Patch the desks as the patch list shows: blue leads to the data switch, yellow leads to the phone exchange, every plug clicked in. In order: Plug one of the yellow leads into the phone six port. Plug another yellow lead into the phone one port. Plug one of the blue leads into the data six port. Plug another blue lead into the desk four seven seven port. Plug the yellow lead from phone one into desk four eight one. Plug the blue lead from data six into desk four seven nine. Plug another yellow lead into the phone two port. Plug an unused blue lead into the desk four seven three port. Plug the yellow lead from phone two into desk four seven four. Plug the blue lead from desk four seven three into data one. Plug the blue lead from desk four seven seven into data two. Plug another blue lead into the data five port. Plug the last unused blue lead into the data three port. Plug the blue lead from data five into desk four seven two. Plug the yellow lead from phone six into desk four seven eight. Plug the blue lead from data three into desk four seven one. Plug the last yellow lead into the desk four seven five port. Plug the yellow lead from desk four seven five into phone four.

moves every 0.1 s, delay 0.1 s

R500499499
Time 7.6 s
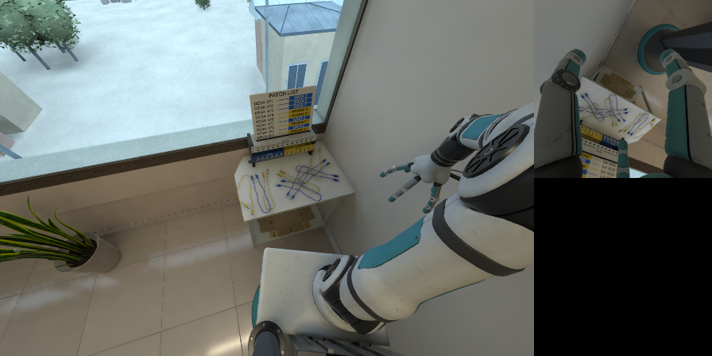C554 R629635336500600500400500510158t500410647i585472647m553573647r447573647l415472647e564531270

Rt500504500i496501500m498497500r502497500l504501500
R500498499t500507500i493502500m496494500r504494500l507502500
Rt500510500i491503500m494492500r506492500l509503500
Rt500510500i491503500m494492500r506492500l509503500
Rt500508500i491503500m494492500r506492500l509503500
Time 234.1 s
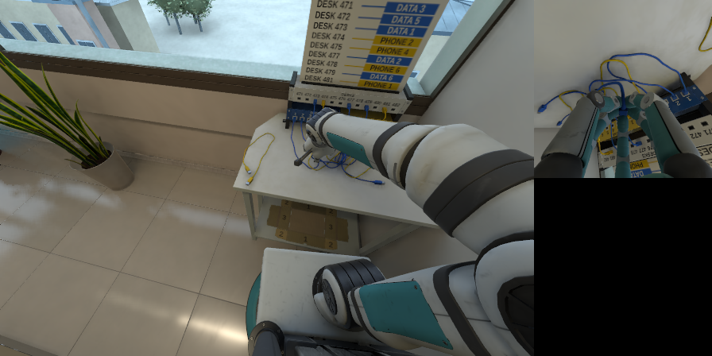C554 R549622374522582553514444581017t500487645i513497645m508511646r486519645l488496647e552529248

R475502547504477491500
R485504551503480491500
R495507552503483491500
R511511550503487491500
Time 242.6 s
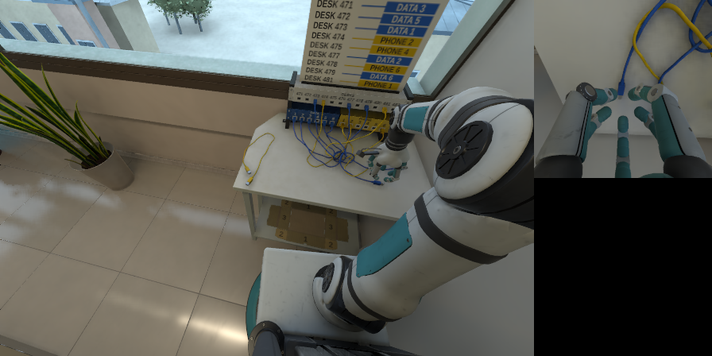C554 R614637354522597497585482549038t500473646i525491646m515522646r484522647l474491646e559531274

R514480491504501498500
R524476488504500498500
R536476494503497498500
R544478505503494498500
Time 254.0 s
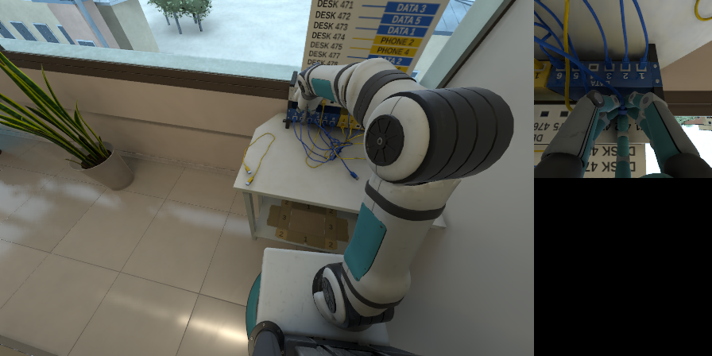C554 R545610428515572567455444570017t500486646i513496646m508509646r487519646l487495646e547535289

R503498505505500499500t500514492i480507487m486483486r511484490l520507487
R502498505i479507486m485483485r512484489l520508486
hold
hold
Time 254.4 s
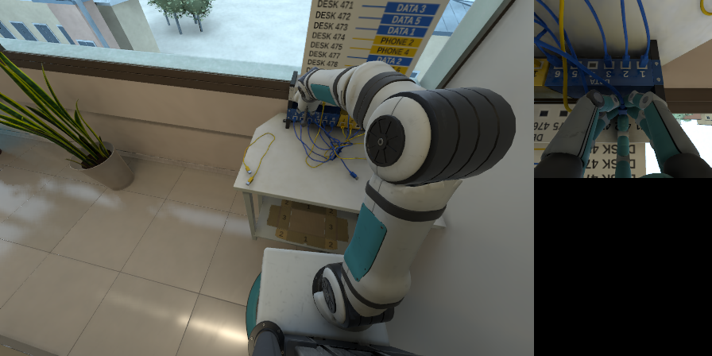C554 R545610429515569570455442567016t500485646i513495646m508508646r487518645l488495646e547535289

R502494503502500500500
R502491503503500500500t500513493i481507488m487485487r510486491l518508488
R502489502503500500500t500511494i483506490m488486489r509487492l516507490
R502487502i484506490m489488489r508488492l515506490
R502488504t500510494i485506491m489488490r506490493l514506490
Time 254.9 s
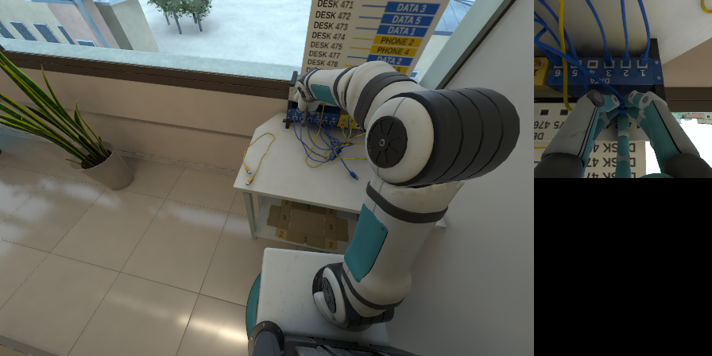C554 R545609429515569571455441567015t500485646i513495646m508508646r488517645l488495646e547534288

R502494507t500509495i486505492m490488491r501498499l514506491
R503495510
R504495512t500508496i487505493m490489491r500500501l513505492
R504496512
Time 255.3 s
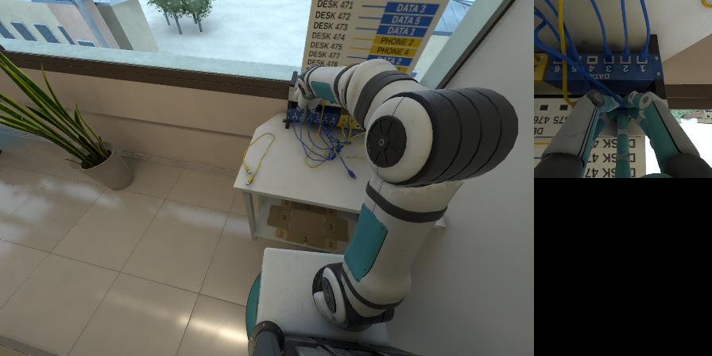C554 R545608430515568571455441567009t500486645i512495645m508509647r493509640l487495646e547535289

R504495512
Ri487506493m490490492l512506492
Rt500508496i489505494m491491493r499501501l511506493
Rt500506498i492505496m493494495r497504502l508505495
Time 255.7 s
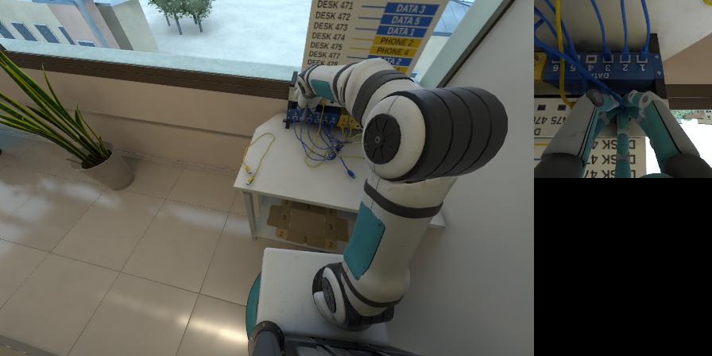C554 R546608432516569571455441567010t500485646i513494646m509508646r493509641l488493646e547535291

Rt500505498i493504497m494495496r497505503l507505496
hold
R503498508t500505498i493504497m494497496l505505496
R501501502t500501499i499503499m498502499r498502502l500503498
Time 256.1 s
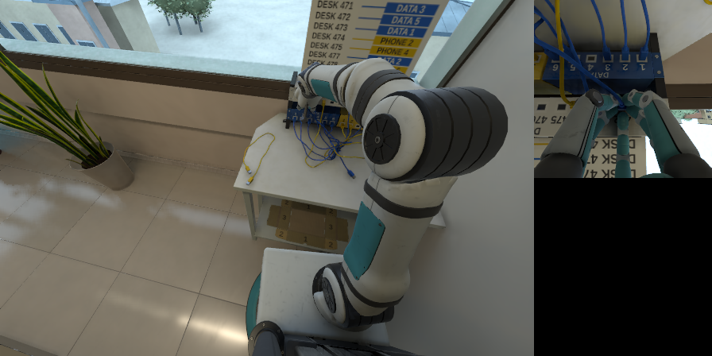C554 R546607432515569571455441567014t500484646i513493646m509508646r490514644l487493647e547535291

R500502499t500497500i505501500m502508500r497503503l494501500
R500502499t500494500i507499500m504509500r498503502l493500500
R500498495t500494501i508499501m504508500l493500500
R499492487t500496501i506499501m503504501r499502501l496499500
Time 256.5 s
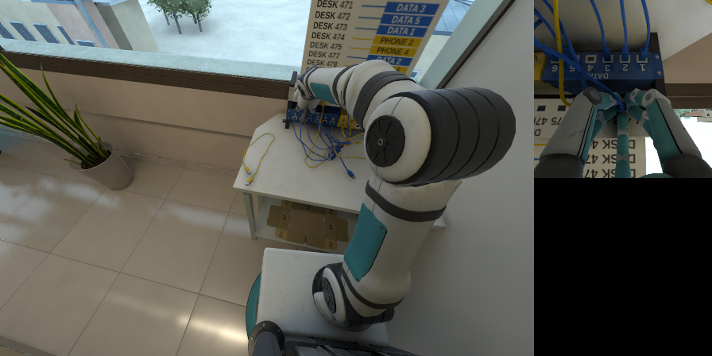C554 R545608430515567572455440566022t500480646i517494646m511515646r488516646l482494646e547535289

R505486476501501500500i502500501
R517484465500504501500
R532486461497509503500t500497500i503499500m502503500r497504500l496499500
R544491462494514505500t500495500i505498500m503504500r497505500l495498500
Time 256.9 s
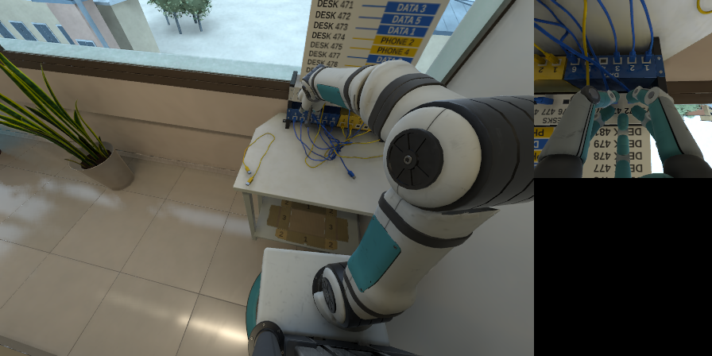C554 R549603419518568572458439568028t500477647i521493647m513518647r488517646l479493646e548532279

R552496464493518507500t500496500r497504500
R554498464492520508500
R555497464492522509500
R555497465491523509500
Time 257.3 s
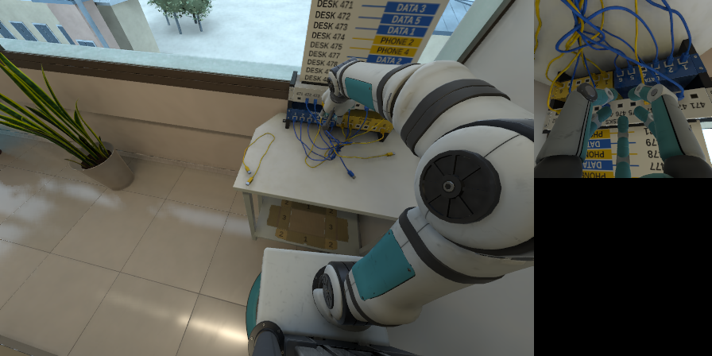C554 R571601403527577558484444581037t500473647i526492647m516522647r484522646l475491646e551530269

R558499471491523510500
R561501480492524510500
R564504489493524510500
R565506498493523510500
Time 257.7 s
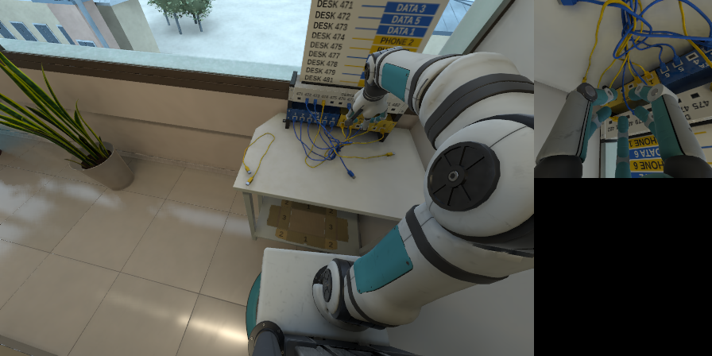C554 R595602392531587539521454586038t500473647i526491647m516522647r484522646l474491646e553530269

R566506503495521510500
R565507504496519508500
R564509502498516505500
R562513502499512502500
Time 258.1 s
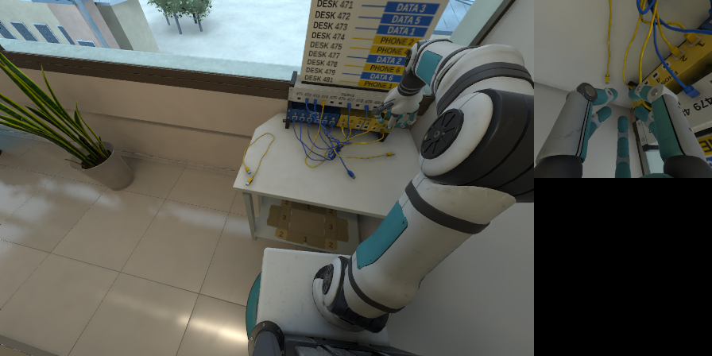C554 R623605392528593523551465579038t500473647i526491647m516522647r484522646l474491646e562534284

R551525502498509502500
R534543502495505503500
R517553501493502503500
R506553500492501503500
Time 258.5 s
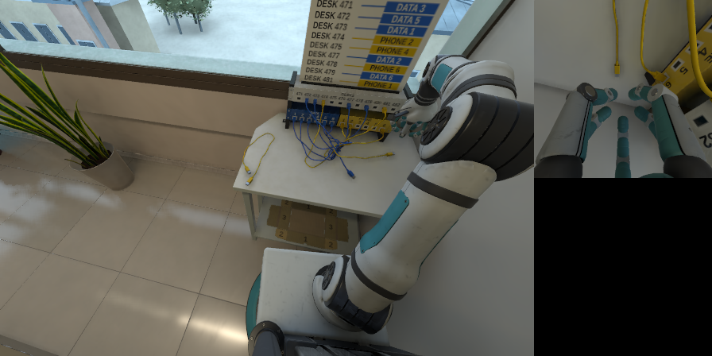C554 R642620393525596514561473574038t500473647i526491647m516522647r484522646l474491646e574542296

R500542499494500503500
R499528499496500502500
R499515499498500501500
R499506500
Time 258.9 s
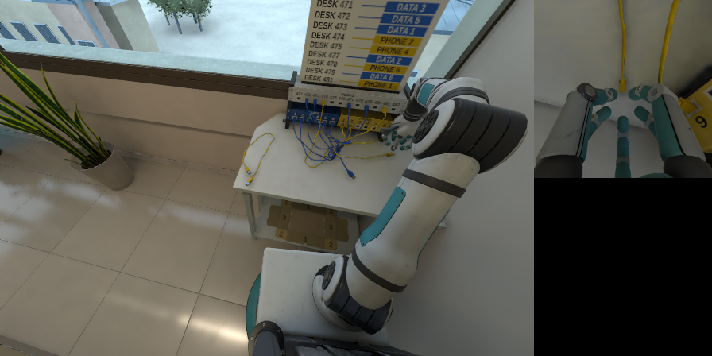C554 R643636393522597506563481576038t500473647i526491647m516522647r484522646l474491646e578548304

hold
R500500499500500500500
hold
hold
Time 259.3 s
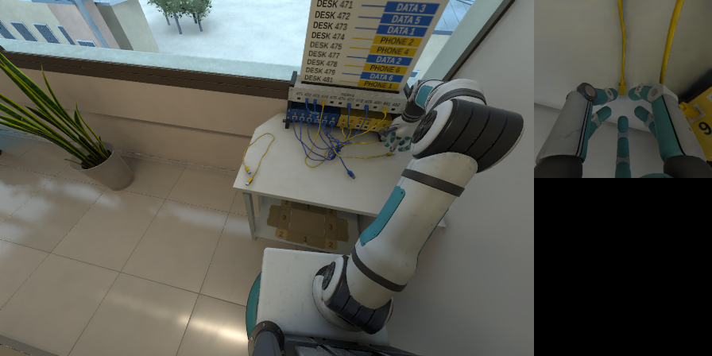C554 R643637393522597506563482576038t500473647i526491647m516522647r484522646l474491646e579549305

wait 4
R499499499
hold
hold
hold
R499509499500501500500
R498518499500502500500
R498522499
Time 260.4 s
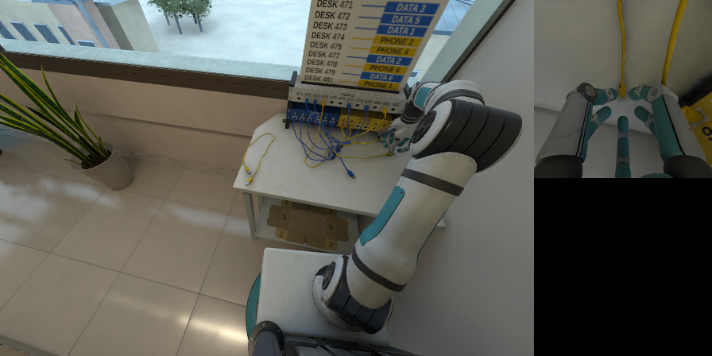C554 R642641393522597505564482575038t500473647i526491647m516522647r484522646l474491646e579550306

R499520498500501500500
R500516498
R500512499
R500508499
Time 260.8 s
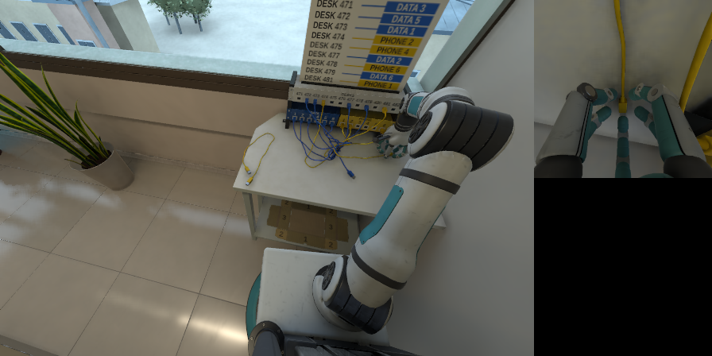C554 R642648393522598505564482574038t500473647i526491647m516522647r484522646l474491646e580551307

R500505499
R500505499t500503500i496501500m497497500r502497500l503501500
Rt500504500m497495499r500500501l504502500
Ri496501500m497495500l504502500
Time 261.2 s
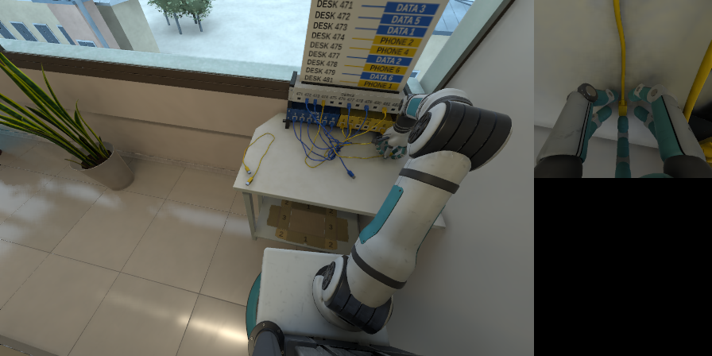C554 R642649393522597505564482574035t500476646i524492646m515520647r484522647l476492646e580552308

Rt500503501i496501500m497496500l504502500
Rt500503501i496501500m497496500r501499499l504501500
Rt500503501i496501501m496496500l505501500
Rt500504500i496501500m497496499l505501500
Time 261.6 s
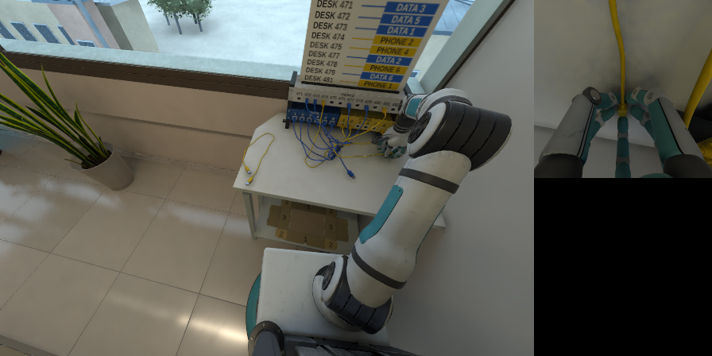C554 R642649393522597505564481574027t500482646i518494646m511515647r483523647l481494647e580552308

Rt500504501i496501500m497495500r501500500l505502500
Rt500500501i496501500m497496500l505502500
Rt500497500i496501500m497496500r501500500l505502500
Rt500497500i500501500m500500499l505502500
